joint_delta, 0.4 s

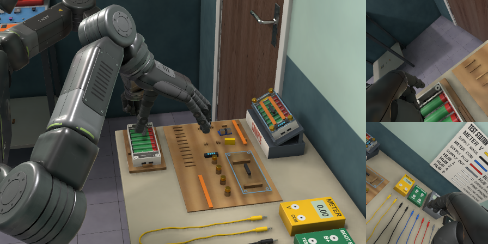R joints 126 56 -76 114 -91 98 -123, 434 -228 358, 0 0 -100, 100 0 0, 96, tips 15 -12 123, 21 106 124, 4 106 125, -13 107 122, -28 104 102. L joints 110 46 -114 115 79 -101 155, 431 268 63, 0 -12 -99, -4 -99 12, 69, tips 15 10 124, 15 -104 124, 6 -44 75, -10 -41 66, -21 -39 59. Torso joints 218. Base. Camera 300 -1028 856, 16 84 -52, 98 -19 0

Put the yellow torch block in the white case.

R501500500500500501500500 L503457486422384607209471t500479501i500521502m500500500r500500499l501500499 B500500500
